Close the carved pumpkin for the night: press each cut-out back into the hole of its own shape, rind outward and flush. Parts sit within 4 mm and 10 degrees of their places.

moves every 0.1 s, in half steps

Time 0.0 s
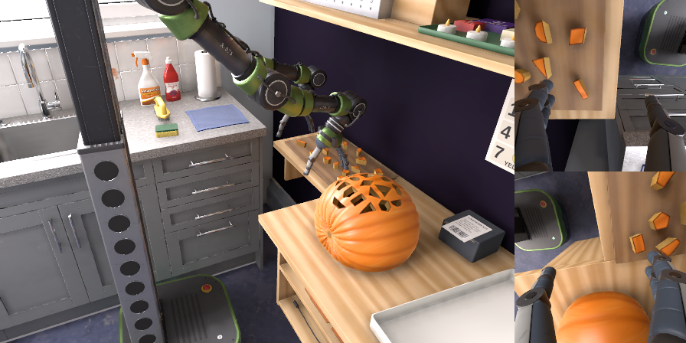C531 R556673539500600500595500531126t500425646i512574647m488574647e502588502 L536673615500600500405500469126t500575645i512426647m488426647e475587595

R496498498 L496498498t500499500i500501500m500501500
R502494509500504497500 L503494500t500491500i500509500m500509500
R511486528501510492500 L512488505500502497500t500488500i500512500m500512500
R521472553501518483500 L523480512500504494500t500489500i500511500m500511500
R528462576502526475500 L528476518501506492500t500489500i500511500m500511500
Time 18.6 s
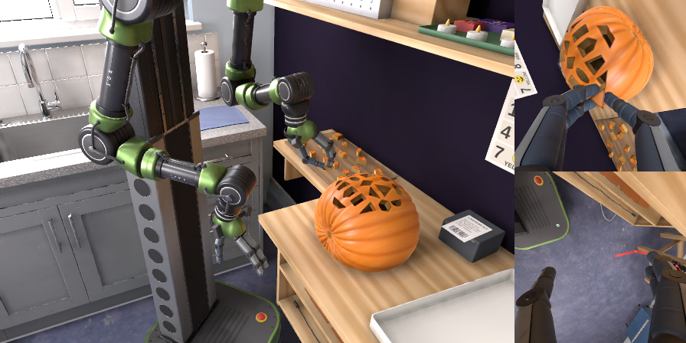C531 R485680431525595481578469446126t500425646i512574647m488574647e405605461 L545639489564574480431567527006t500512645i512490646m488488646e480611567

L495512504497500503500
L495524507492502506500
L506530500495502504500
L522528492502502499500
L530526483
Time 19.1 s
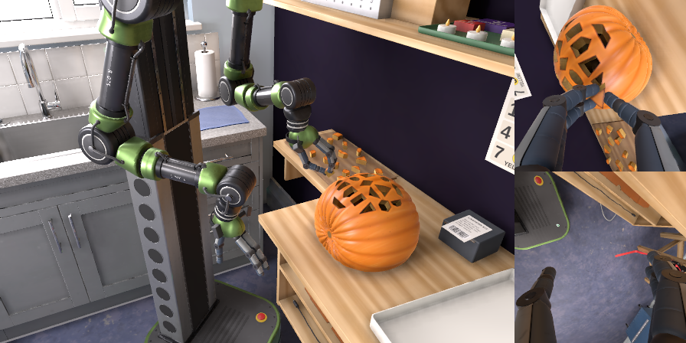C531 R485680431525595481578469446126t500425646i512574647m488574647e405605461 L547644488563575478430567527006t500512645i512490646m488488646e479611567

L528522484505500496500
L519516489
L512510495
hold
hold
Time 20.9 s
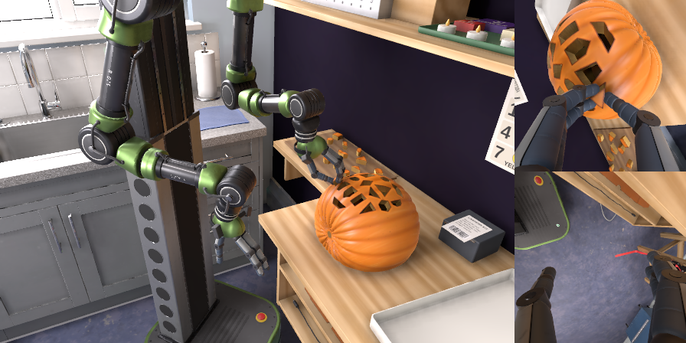C531 R485680431525595481578469446126t500425646i512574647m488574647e405605461 L552650485563575478431566528006t500512645i512490646m488488646e481612562

Lt500502500i500498500m500499500
Lt500503500i500497500m500497500
Lt500504500i500496500m500496500
Lt500504500i500496500
Lm500498500
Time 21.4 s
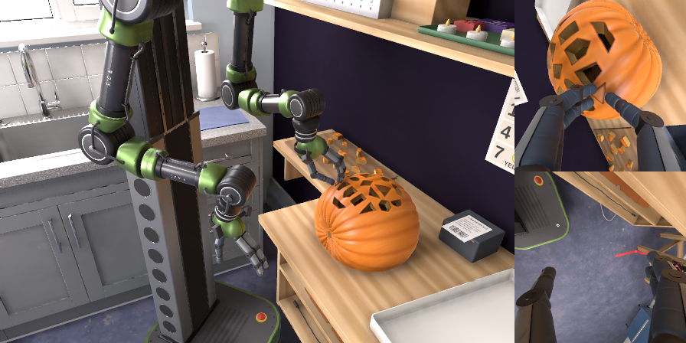C531 R485680431525595481578469446126t500425646i512574647m488574647e405605461 L552650485563575478431566528014t500516645i512486646m488483647e481612562

Lt500503500
L497496503
L490486506
L495478504t500499500i500499500
L512472498t500499500i500498500
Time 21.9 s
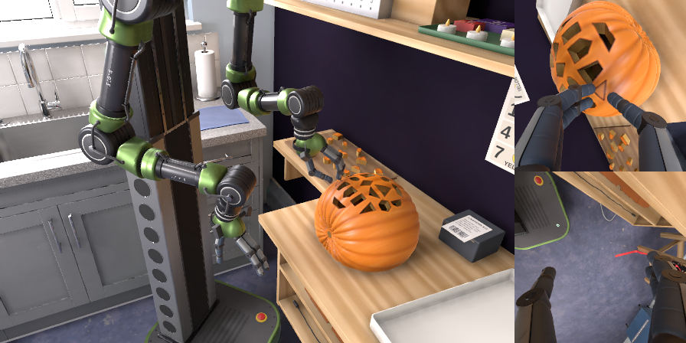C531 R485680431525595481578469446126t500425646i512574647m488574647e405605461 L552648486562575478431566529018t500518645i512484646m488483647e481612563

L525480492
L526496491
L519510492
L513516494
L507512496
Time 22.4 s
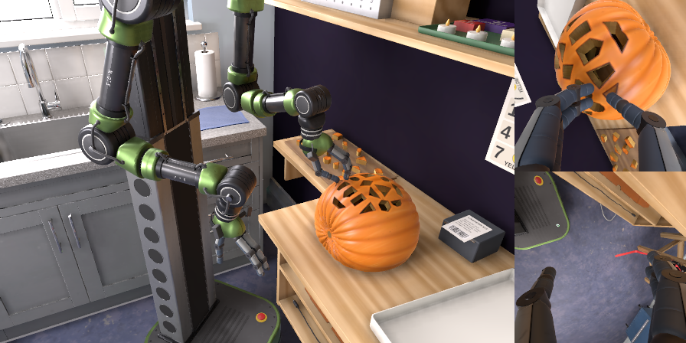C531 R485680431525595481578469446126t500425646i512574647m488574647e405605461 L556647484562575478430566529017t500517645i512483646m488483647e483613559

Lt500501501
hold
hold
Lt500503502
hold
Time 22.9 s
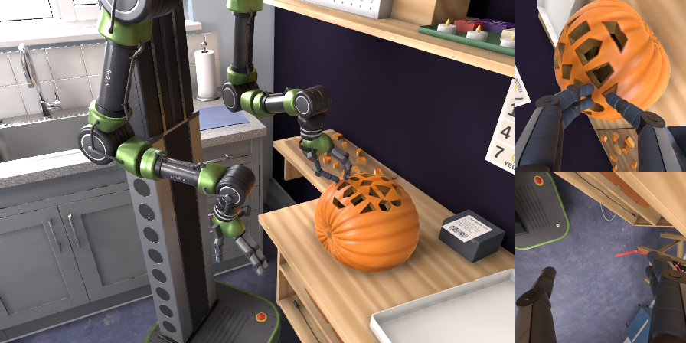C531 R485680431525595481578469446126t500425646i512574647m488574647e405605461 L556648484562575478430566529016t500516645i512483646m488483647e483613558

L500496500t500513502i500491500m500491500
L490480506t500525501i500483500m500483500
L483474530500500497500t500532499i500480500m500480500
L486478564500504494500t500520499
L497492602503506495500t500504499
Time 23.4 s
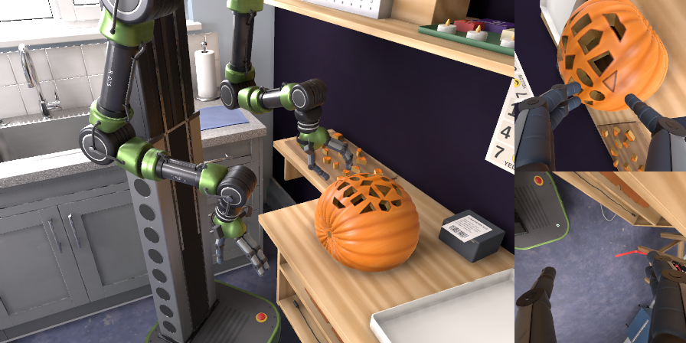C531 R485680431525595481578469446126t500425646i512574647m488574647e405605461 L554644491563574478432567530065t500545645i512463647m488463647e480612562

L505504630508510494500t500496500
L511518640514512498500t500495500
L520536635522516505500
L531552626526516512500
L541564620530516519500
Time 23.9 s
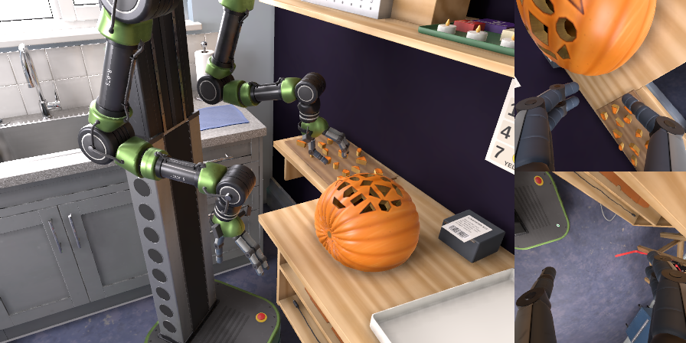C531 R485680432525595481578469446126t500425646i512574647m488574647e405605461 L558651520559579481434560545061t500540645i512462646m488462647e462608564

L545568621528516524500
L547564626526516525500
L542554635524518525500
L535544643522520523500
L528534650522522520500
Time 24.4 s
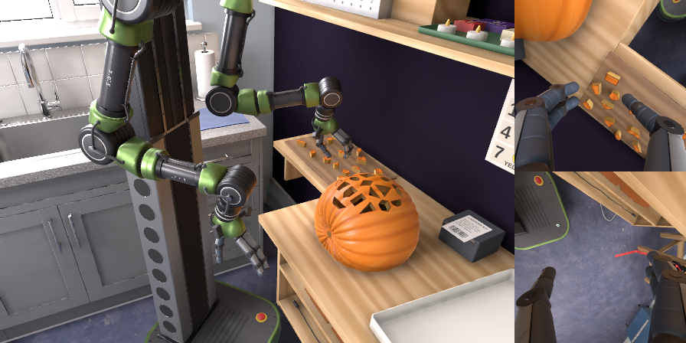C531 R485680431525595481578469446126t500425646i512574647m488574647e405605461 L567664549541590488433539564061t500540645i512462646m488462647e468611548

L523526651521526519500
L520520651521528519500
L522518652521528522500
L525516652518528524500
L529516654515526524500
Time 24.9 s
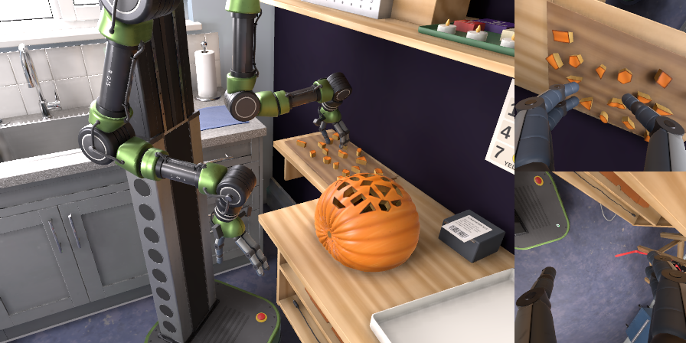C531 R485680431525595481578469446126t500425646i512574647m488574647e405605461 L571668582524597493445520581061t500540645i512462646m488462647e484614543

L529516654512528524500
L526516654511528525500
L522516649511530522500
L515516642511530519500
L510516626511530517500
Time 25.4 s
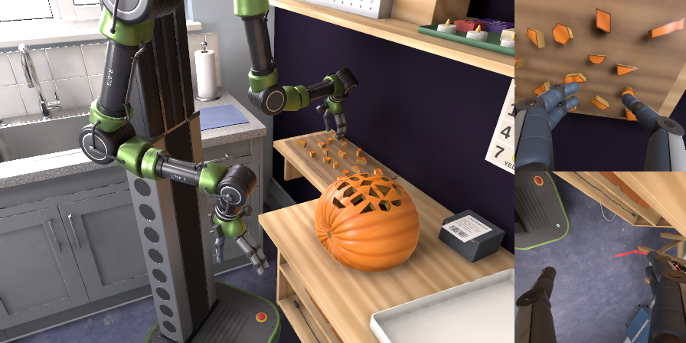C531 R485680432525595481578469446126t500425646i512574647m488574647e405605461 L575673615506600496462506592061t500540645i512462646m488462647e504613553

L505514611512528514500
L502518582508520509500
L502526548507512505500
L500530518
L501522504
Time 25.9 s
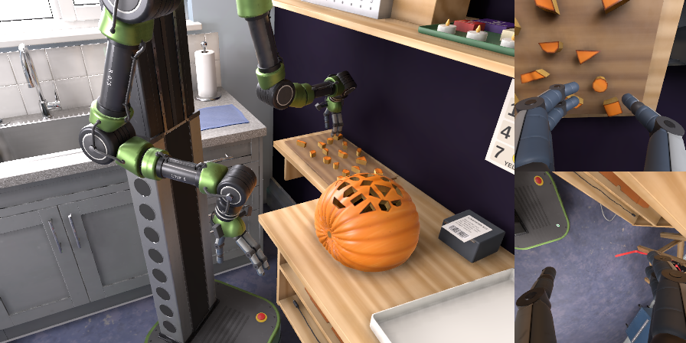C531 R485680432525595481578469446126t500425646i512574647m488574647e405605461 L576678629500600500473500596061t500540645i512462646m488462647e512611560

L499512498
hold
L499500498
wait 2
L497512500497500500500t500495500i500505500m500505500
L496528501
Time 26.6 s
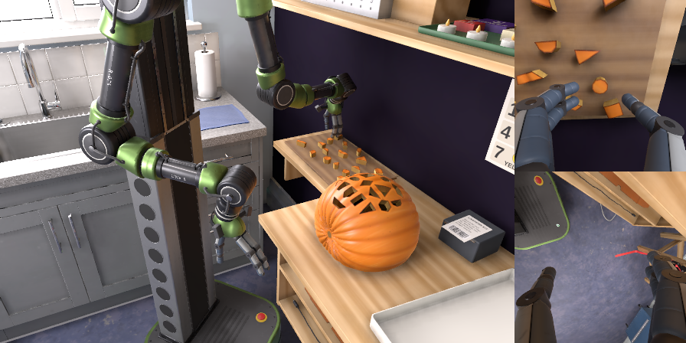C531 R485680432525595481578469446126t500425646i512574647m488574647e405605461 L576680628500600500473500596060t500539645i512462647m488462647e512611561

L496538501t500495500i500505500m500505500
L497538500t500495500i500505500m500505500
L499532498t500495500i500505500m500505500
L499522498t500495500i500505500m500505500
L499512498t500495500i500505500m500505500
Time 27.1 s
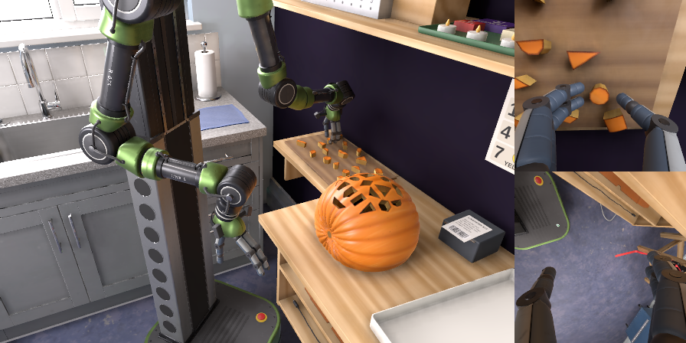C531 R485680432525595481578469446126t500425646i512574647m488574647e405605461 L576688629500600499473501596044t500531645i512470647m488470647e513611562

Lt500495500i500505500m500506500
L499502498t500495500i500505500m500506500
Lt500496500i500505500m500506500
Lt500496500i500505500m500506500
Lt500496500i500505500m500506500
